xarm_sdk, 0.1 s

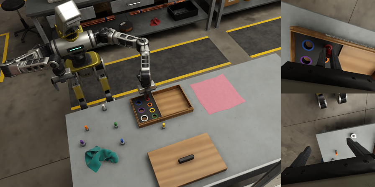R 388 -111 246, 0 0 -100, 0 100 0, 110. L 525 359 60, 0 0 -100, 0 100 0, 14. Base. Camera 1397 88 1238, -61 16 -78, 34 94 -8
right.set_servo_cartesian([388.2, -110.9, 246.3, 179.9, 0.0, 179.9])
right.set_gripper_position(850)
left.set_servo_cartesian([524.6, 359.0, 60.0, -180.0, -0.2, 180.0])
left.set_gripper_position(108)
base.move(0.0, 0.0, 0.0)

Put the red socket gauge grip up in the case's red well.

left.set_servo_cartesian([524.7, 359.2, 54.4, -180.0, -0.3, 180.0])
left.set_gripper_position(0)
